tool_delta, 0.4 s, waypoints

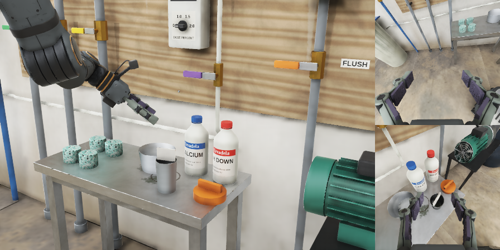R -106 299 1043, 75 64 14, 18 0 -98, 66. L -858 242 837, 23 56 80, 89 22 -41, 106. Camera 543, 0 30 95, 100 0 0

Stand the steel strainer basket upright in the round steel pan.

R476500520 L475507517500500500500
